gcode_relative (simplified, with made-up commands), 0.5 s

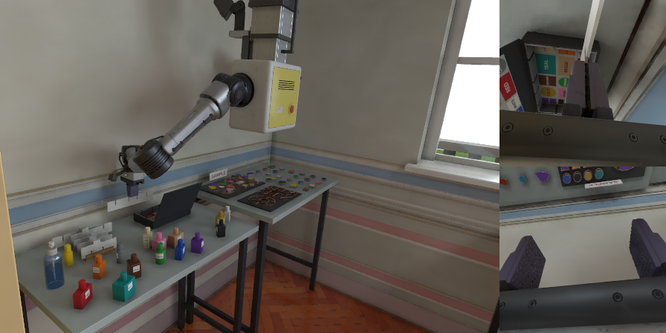R 281 -300 1442, 0 0 -100, 0 100 0, 94. L 407 374 981, 0 0 -100, 100 -10 0, 2. Base. Camera -643 1210 1476, 48 -84 -26, -85 -52 7

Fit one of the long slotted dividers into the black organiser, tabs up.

T2 G91 G1 X-10.1 Y-115.9 Z-25.2 A0.4 B-0.1 C2.3 S0.0
